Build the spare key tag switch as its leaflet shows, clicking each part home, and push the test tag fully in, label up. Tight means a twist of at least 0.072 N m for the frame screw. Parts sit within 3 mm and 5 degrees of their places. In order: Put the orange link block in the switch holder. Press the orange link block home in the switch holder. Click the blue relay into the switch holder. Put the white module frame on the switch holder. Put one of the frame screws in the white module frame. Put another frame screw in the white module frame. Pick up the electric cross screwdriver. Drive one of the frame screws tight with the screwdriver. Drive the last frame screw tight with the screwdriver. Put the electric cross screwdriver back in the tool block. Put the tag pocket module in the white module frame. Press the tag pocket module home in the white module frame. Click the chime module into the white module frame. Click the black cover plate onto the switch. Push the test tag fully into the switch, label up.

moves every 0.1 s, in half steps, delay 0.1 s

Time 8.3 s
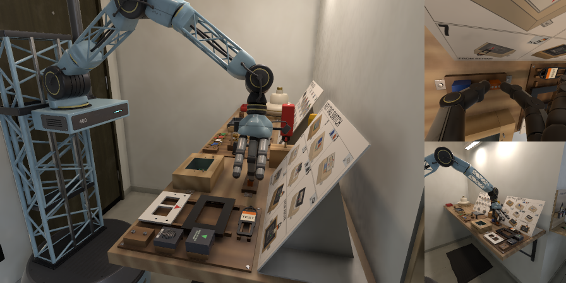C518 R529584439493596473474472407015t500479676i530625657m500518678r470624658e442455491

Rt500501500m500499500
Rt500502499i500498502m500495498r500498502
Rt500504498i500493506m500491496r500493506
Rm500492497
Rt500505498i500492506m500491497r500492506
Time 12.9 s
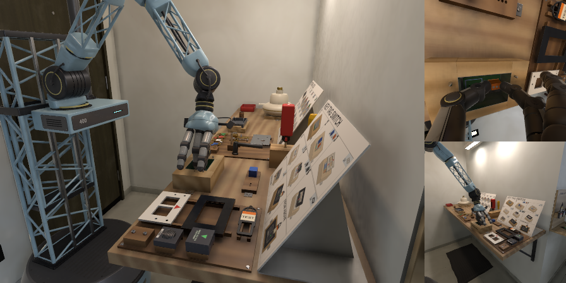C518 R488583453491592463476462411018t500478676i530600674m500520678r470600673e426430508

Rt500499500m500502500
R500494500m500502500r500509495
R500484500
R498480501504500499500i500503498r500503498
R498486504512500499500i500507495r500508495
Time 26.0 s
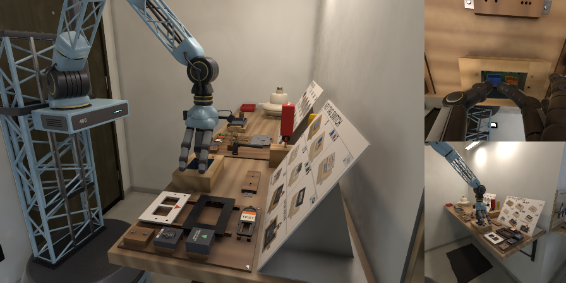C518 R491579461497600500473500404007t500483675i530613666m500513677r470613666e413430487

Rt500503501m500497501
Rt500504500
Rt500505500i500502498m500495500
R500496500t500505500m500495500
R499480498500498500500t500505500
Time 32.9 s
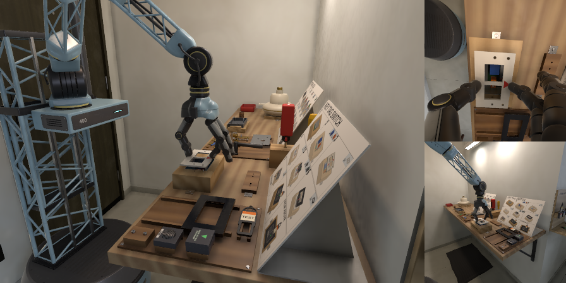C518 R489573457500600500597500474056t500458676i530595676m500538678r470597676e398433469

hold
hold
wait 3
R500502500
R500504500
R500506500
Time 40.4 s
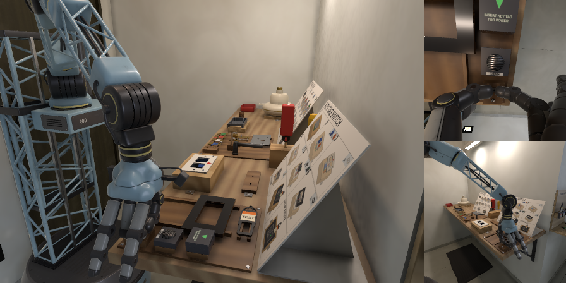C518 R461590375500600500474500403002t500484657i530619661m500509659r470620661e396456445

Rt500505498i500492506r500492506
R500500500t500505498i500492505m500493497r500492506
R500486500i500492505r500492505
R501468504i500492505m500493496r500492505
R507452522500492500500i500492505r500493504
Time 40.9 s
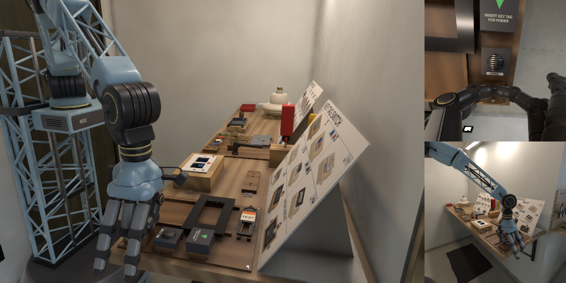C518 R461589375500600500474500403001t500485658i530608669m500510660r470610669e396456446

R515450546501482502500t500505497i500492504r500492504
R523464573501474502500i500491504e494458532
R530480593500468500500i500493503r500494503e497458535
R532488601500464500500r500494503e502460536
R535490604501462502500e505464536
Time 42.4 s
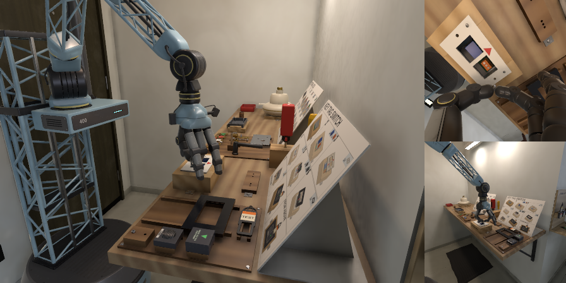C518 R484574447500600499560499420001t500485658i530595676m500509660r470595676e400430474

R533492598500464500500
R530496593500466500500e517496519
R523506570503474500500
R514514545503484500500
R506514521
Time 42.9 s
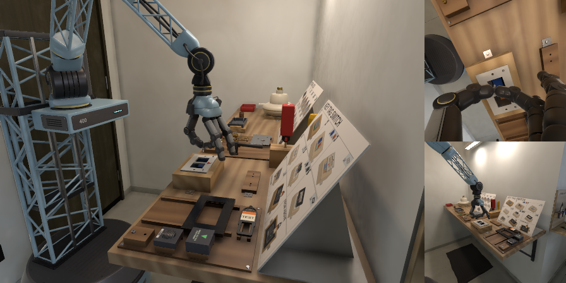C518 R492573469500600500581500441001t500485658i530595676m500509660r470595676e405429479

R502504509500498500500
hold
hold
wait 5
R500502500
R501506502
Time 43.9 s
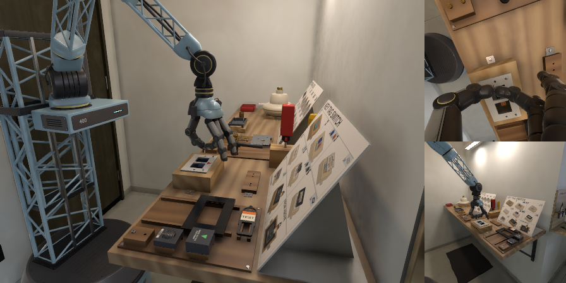C518 R492574471500600500582500442001t500485658i530595676m500509660r470595676e405430479

R503510500
R503510500
R503510500
R501508502
R500510500
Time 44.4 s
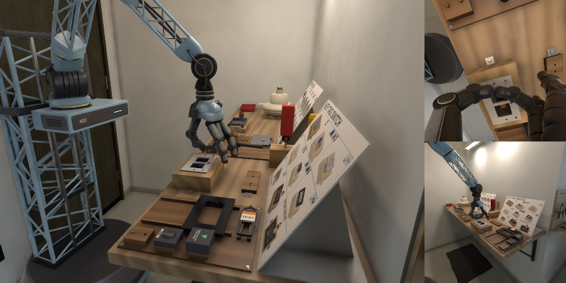C518 R493577471500600500582500442001t500485658i530595676m500509660r470595676e407431478

R500510500
R500510500
R498510501
R498508501
R500504500
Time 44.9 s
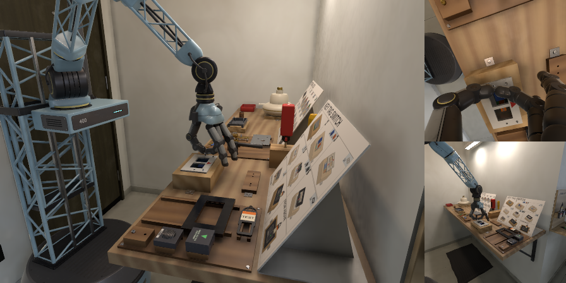C518 R493580472500600500582500442001t500485658i530595676m500509660r470595676e408432478

hold
hold
R499502498
R499506498t500504497m500495497
Rt500501499m500498499
Rt500499500m500500501
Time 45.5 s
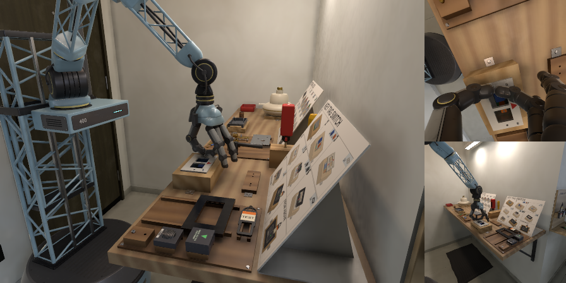C518 R493580471500600500582500442001t500485658i530595676m500510660r470595676e408433478

Rm500501500
Rt500498500
Rm500502500
Rt500495501i500502499m500504500r500502499
Rt500495500i500511495m500508500r500511494
Rt500497500i500516491m500506500r500518490
Rt500499500i500517490r500520488
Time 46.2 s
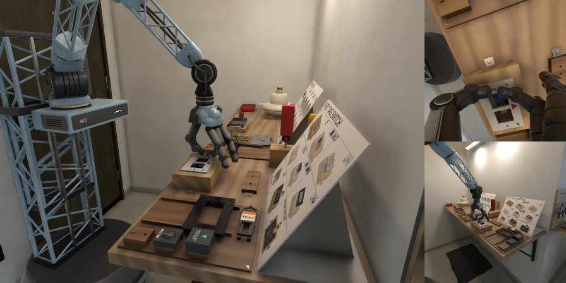C518 R493581471500600500582500442013t500480658i530604672m500516660r470604672e409433478

R500496500i500516489r500518488
R498482497i500512492r500512490
R494470489500504500500i500509493r500508494
R486468465502514499500i500506495r500504496
R477478440502522499500
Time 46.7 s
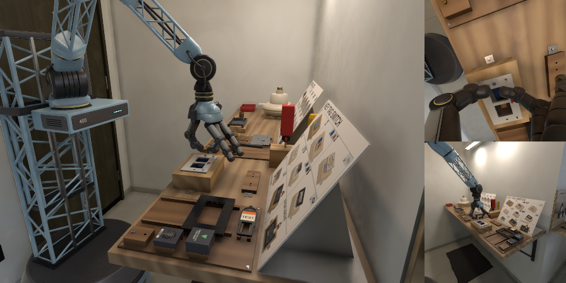C518 R492576470500600500580500440014t500480658i530621660m500517660r470622659e407431478

R467492417500528500500i500503498e470498477
R462502408500534500500r500501499e474506472
R459508403500536500500e478508471
R459508400500536500500e479508473
R459506403500536500500e482510473
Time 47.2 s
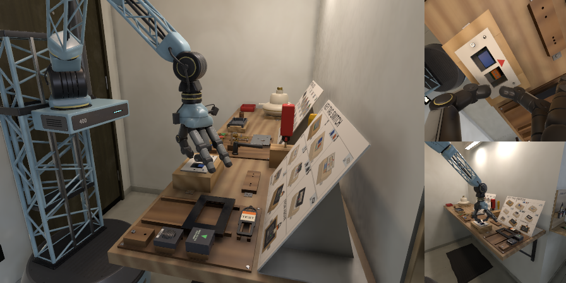C518 R483575447500600500560500420014t500480658i530625657m500517660r470624657e399431473

R459508403500536500500e482512473
R460508405498536501500e484514472
R461508404498536501500
R460508402500536500500
R460506402499534498500
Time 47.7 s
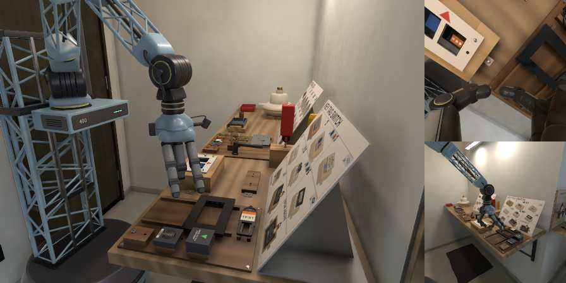C518 R471578418500600501526501404014t500480658i530625657m500517660r470624657e394435463

R459508403497534500500
R459506403498536501500
R460508405500536500500e488528464
R460508402500536500500e486532463
R461508406498534501500e492532466
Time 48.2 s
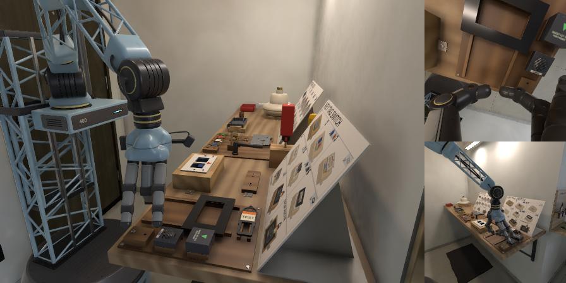C518 R460580392500600501493501400014t500480658i530625657m500517660r470625657e391442454

R466508413497532500500
R473510435497524500500
R482512456497516500500
R493508480
hold
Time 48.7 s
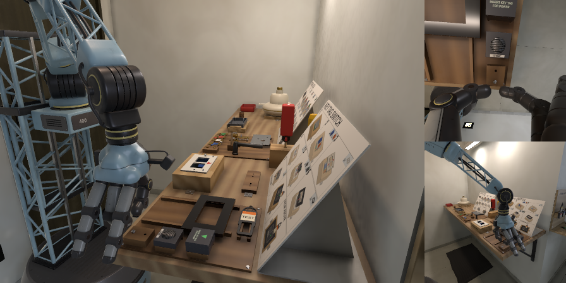C518 R455582377500600500474500403014t500480658i530625657m500517660r470625657e391449449

R499498498500500500500
hold
hold
hold
hold
R501510502
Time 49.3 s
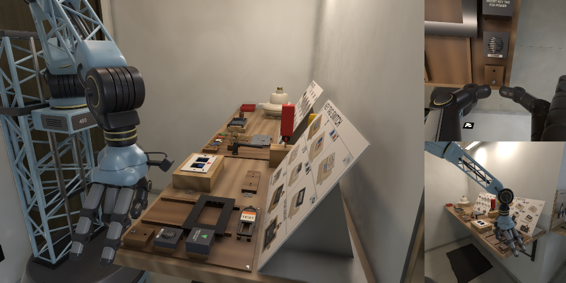C518 R454582376500600500474500403014t500480658i530625657m500517660r470625657e391449448

R501522502
R501528502
R500528500
R498524501
R500516500
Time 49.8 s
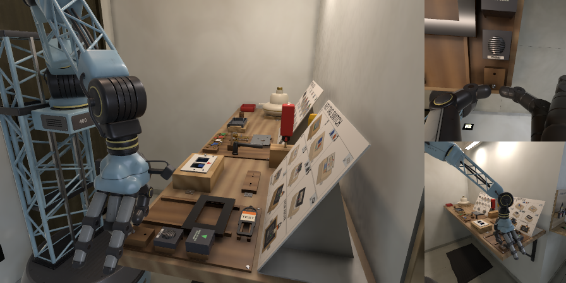C518 R455588377500600500474500403014t500480658i530625657m500517660r470625657e392452447

R500506500
hold
Rt500502500m500499500
Rt500505500m500495500
hold
Rt500504500m500495500
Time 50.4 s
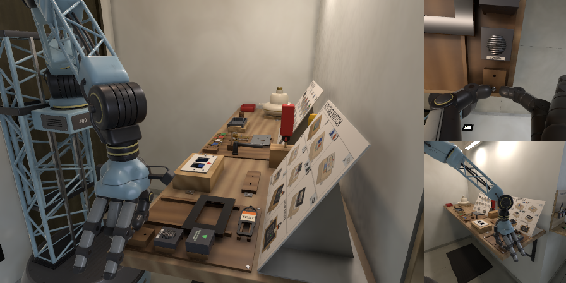C518 R455590377500600500474500403009t500483658i530625657m500515660r470625657e392452446

Rt500504500m500495500
Rt500499500m500495500
Rm500495500
R500502500t500501499m500499499r500499501
Rt500504498i500497503m500497497r500496503
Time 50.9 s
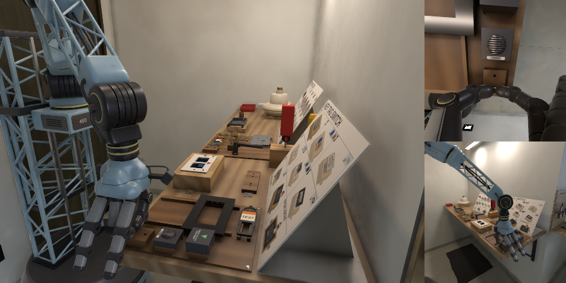C518 R455590376500600500474500403002t500484658i530625657m500509660r470625657e392452447

Rt500505497i500492506m500496496r500493506
Rt500504498i500492507m500496497r500492506
Rt500504498i500492506m500494497r500492506
Rt500505498i500492506r500492506
Ri500492506m500493497r500492505
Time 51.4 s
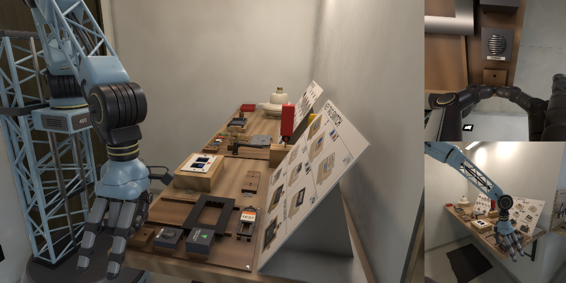C518 R455590377500600500474500403002t500485657i530615665m500510659r470615664e392452446

Ri500492505r500492505
R500498500i500492505r500492505
R501482502i500495503r500493504
R504464509i500494503m500493496r500493504
R515454536r500493504
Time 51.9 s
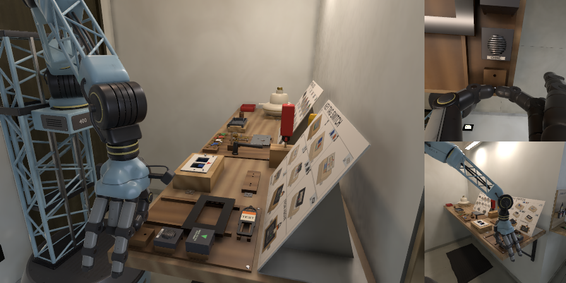C518 R455587377500600500474500403001t500485658i530605672m500510660r470604671e392450448

R529460564e504458538
R540470585t500505497i500495502m500492496r500494503e511458544
R543482596e519462548
R547486600i500495502e522464549
R547486600e524466547
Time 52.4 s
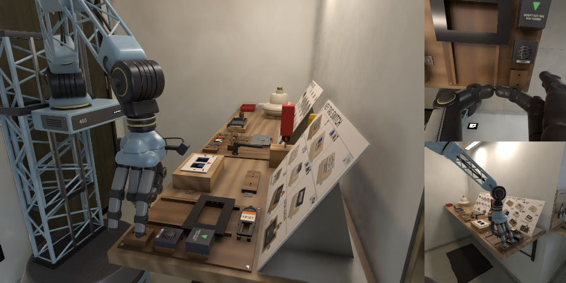C518 R463579397500600500474500403001t500485658i530597675m500510660r470596675e395439460

R547486600e524468547
R547486600e524472547
R547486600e522474549
R545486599e521478547
R544488597e521480544
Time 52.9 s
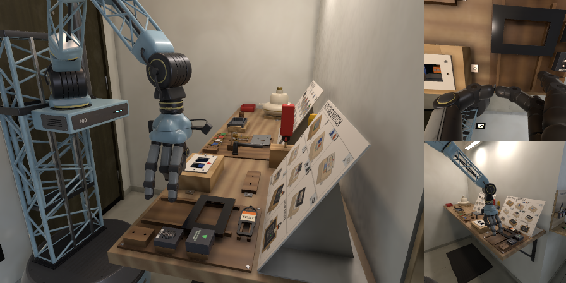C518 R474576421500600499474500404001t500485658i530595676m500510660r470595676e401433471

R542490591e522482541
R533496573e519490531
R522502549e512496519
R510504523e506500508
hold
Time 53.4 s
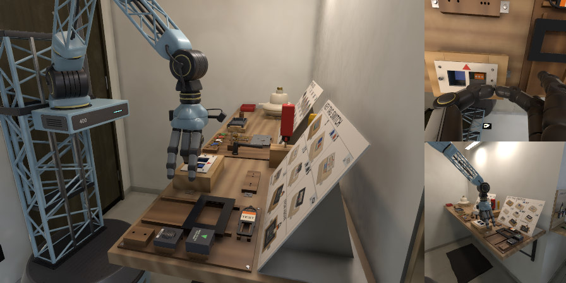C518 R484574442500600500474500403001t500485658i530595676m500510660r470595676e406429481

R500500500
hold
hold
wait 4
R500502500
R502506499
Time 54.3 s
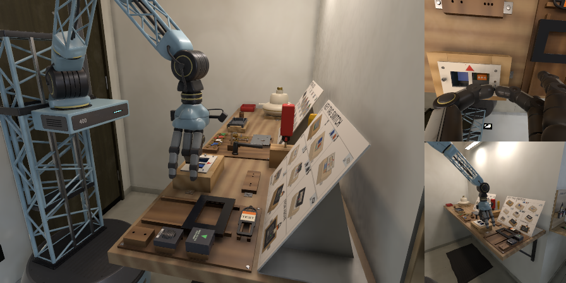C518 R484575443500600500474500403001t500485658i530595676m500510660r470595676e406429481

R503508500
R503510500
R500510500
R500508500
R500508500
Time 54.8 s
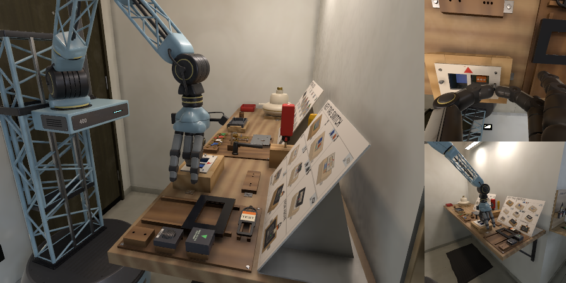C518 R485577442500600500474500403001t500485658i530595676m500510660r470595676e407430480

R500510500
R500512500
R500510500
R500506500
hold
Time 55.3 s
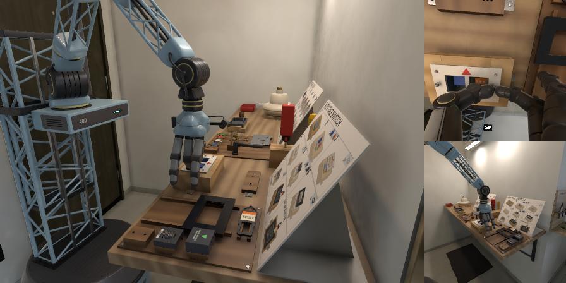C518 R485580442500600500474500403001t500485658i530595676m500510660r470595676e408432479

hold
R500500500
hold
R500502500
R499504498
R499504498t500503499m500496498
Rt500499500m500499500
Rm500501500
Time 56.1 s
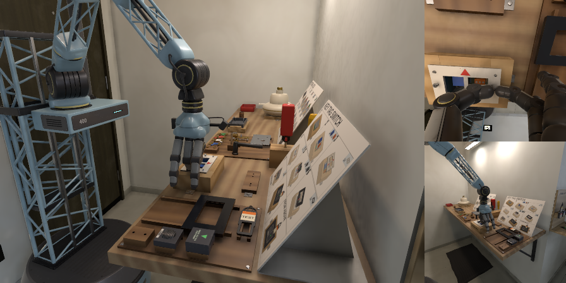C518 R485580442500600500474500403002t500485658i530595676m500510660r470595676e409432479

hold
Rt500498500m500502500
Rm500502500
Rt500495500i500507497m500506500r500507497
Rt500496500i500518490m500506500r500516492
Ri500520488r500517491
Rt500499500i500518488r500516490
Ri500513490r500514490
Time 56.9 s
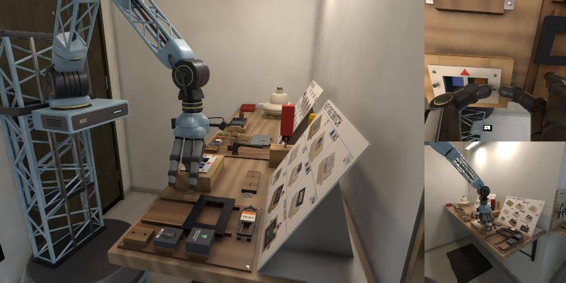C518 R485580442500600500474500403013t500480658i530609668m500517660r470608669e409432479

Ri500509493r500511491
R500492500i500506495r500507494
R500476500r500504496
R500462500
R500458500
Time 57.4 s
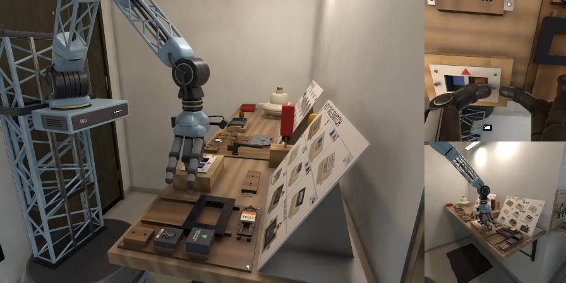C518 R485577442500600500474500403014t500480658i530624658m500517660r470623658e407430480

R500470500
R500486500
hold
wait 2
Rt500492508i500496503m500509507r500496504
Rt500472518i500485511m500531518r500485511
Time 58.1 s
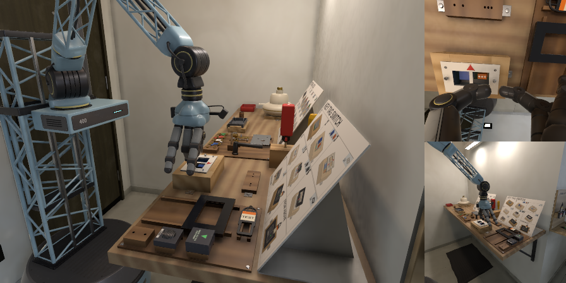C518 R485572442500600500474500403014t500480658i530624657m500517660r470624657e405428482

Rt500445521i500474518m500550520r500474518
Rt500441512i500472516m500557510r500471517
Rt500451501i500479511m500540501r500479511
hold
Rt500487496m500512498
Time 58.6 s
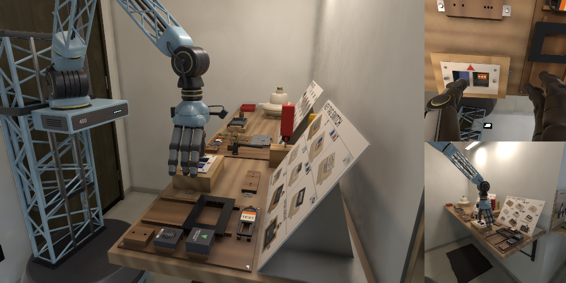C518 R485572442500600500474500403142t500415679i530593677m500581680r470593677e405428482

Rt500495498
R501498502t500499499i500497500m500500499r500498500
R509488506498500497500t500504499i500494500m500493499r500494500e491494502
R521476514497500492500t500508500i500491500m500489500r500492500e487486510
R541468527495500484500t500510500i500490500m500490500r500490500
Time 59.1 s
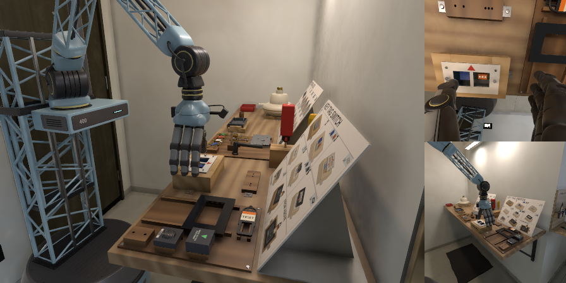C518 R486570443502600499474500403149t500411676i530586678m500583678r470586678e404427483

R562468541493500475500t500510500i500490500m500490500r500490500
R576468550493500470500t500509500i500490500m500489500r500489500
R579468553491500469500t500507500i500490500m500489500r500489500
R580466552492500466500t500506500i500489500m500489500r500489500
R579468553492500466500t500506499i500489500m500489500r500489500
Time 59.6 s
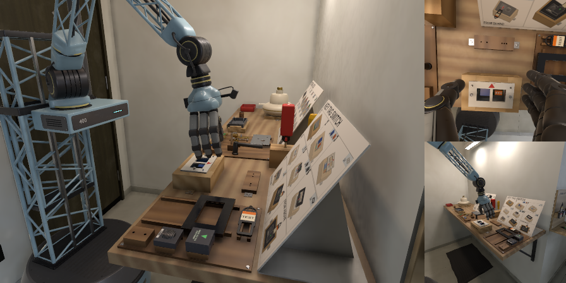C518 R504562454525597493474499404119t500424677i530570678m500567678r470570678e403421492

R580468552492500466500t500507499i500488500m500488500r500489500
R581470554490498467500t500508499i500488500m500488500r500489500
R581468554490500467500t500509500i500488500m500488500r500489500
R579470553493500468500t500510500i500489500m500489500r500488500
R572472548493500470500t500511500i500489500m500489500r500488500
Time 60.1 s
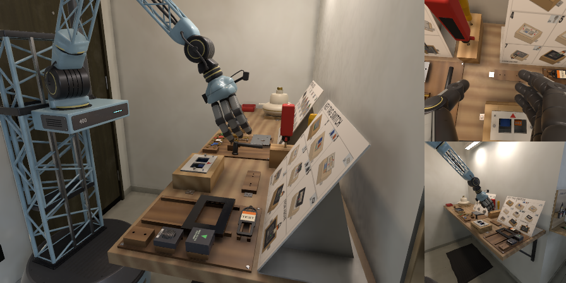C518 R526553468551585486474500403092t500435676i530552678m500550678r470553678e407419503

R564474541492500473500t500511500i500488500m500489500r500488500
R566474543492500473500t500511500i500489500m500495500r500489500
R568474543493500470500t500510500i500495500m500495500r500495500
R563478540492500473500t500510500i500496500r500496500
R549482531494500479500t500511500
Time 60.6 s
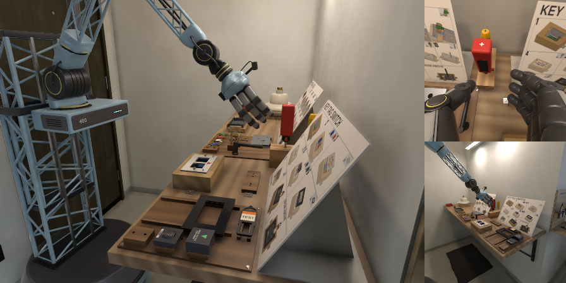C518 R543547479569570482475500403068t500448676i530539678m500539678r470539678e414419515

R533486520496500485500t500501500i500499500
R516494508t500503499i500497499m500497499r500497499
Rt500502500i500499500m500499500r500499500
R500500500499500498500t500505500
Rt500505500m500501500
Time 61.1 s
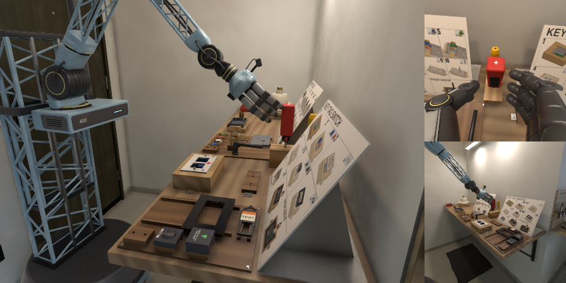C518 R551544484576562480475500403057t500456676i530536678m500536678r470536678e418421522

Rt500501500
Rt500503500i500498500m500498500r500498500
Ri500501500m500501500r500501500
Ri500501500r500501500
Ri500501500m500501500r500501500
hold
R502504499
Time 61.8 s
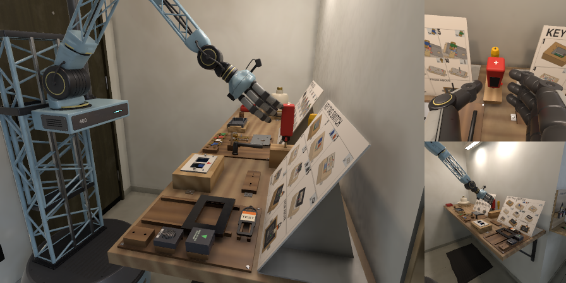C518 R551544484576562480475500403053t500461676i530537678m500537678r470537678e418421522

R512510496
R522518493
R530526490500502500500
R533530490
R536528490
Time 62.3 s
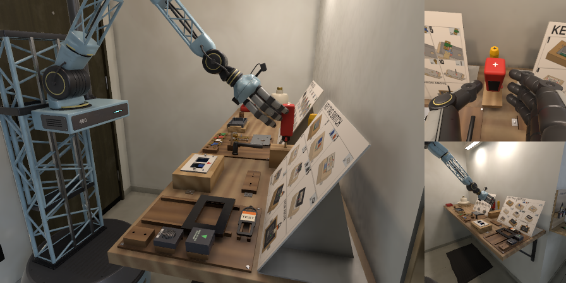C518 R557549482576562479474500403053t500461676i530537678m500537678r470537678e425426521

R531526488
R522520493
R513512497
R504504499
hold
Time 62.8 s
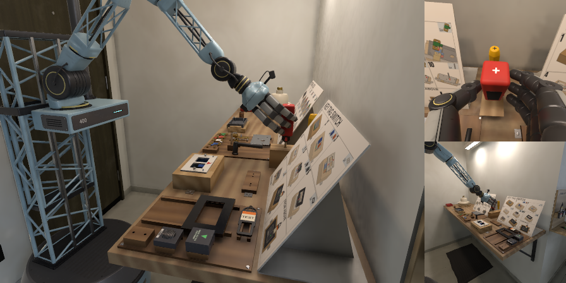C518 R562554480576562479474500404053t500461676i530537678m500537678r470537678e430430519

Rt500501500i500499500m500499500r500499500
Rt500505500i500495500m500496500r500495500
Rm500495500
Rt500505500i500495500m500495500r500495500
Rt500505500i500495500m500495500r500495500
Rt500499500i500495500m500495500r500495500
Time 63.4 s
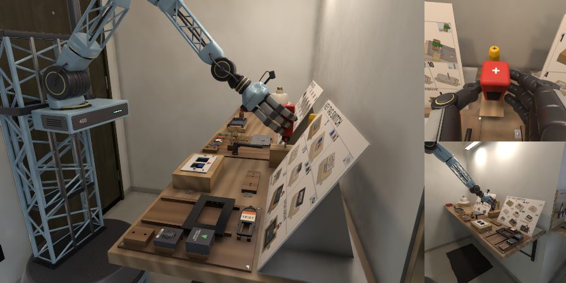C518 R562553480576562479474500404042t500465676i530531678m500531678r470531678e430430519

Rt500499500i500495500m500495500r500495500
Ri500499500m500495500r500495500
Ri500501500m500495500r500495500
Ri500499500m500499500r500499500
Rt500510498i500495499m500497499r500496499
Rt500521494i500489497m500492497r500491497
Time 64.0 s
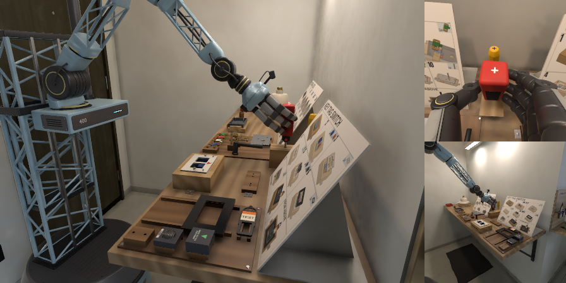C518 R562553480576562479474500404039t500463676i530528678m500526678r470526679e430430519

Rt500530489i500485495m500486495r500486495
Rt500528490
Ri500485495m500485495r500485495
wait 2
R500480500
R500462500
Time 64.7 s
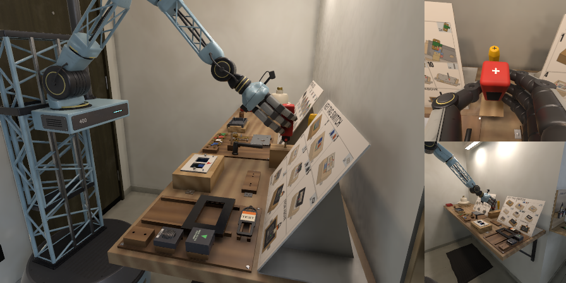C518 R562553480576562479474500404036t500467675i530526678m500526678r470525678e429430519

R500442500
R497432500
R489430499
R476436498
R448456495
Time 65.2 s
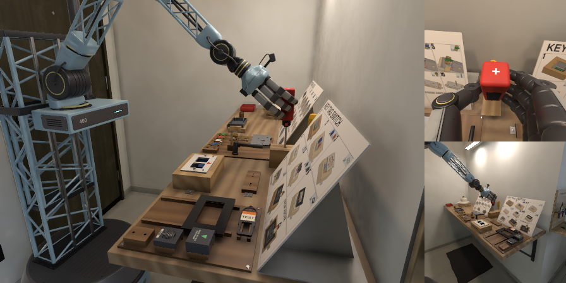C518 R560537480576562479474500404036t500467675i530526677m500526678r470525678e420422520

R421478490
R402494487
R396500486
R395502487
R395504487
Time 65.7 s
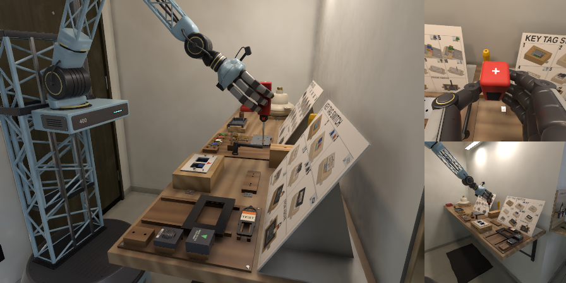C518 R535534477576561479473500404036t500467675i530526677m500526678r470525678e402412516

R395504487e433472498
R395504487e434474503
R393504489500500503500e433476501
R395504487
R397504488
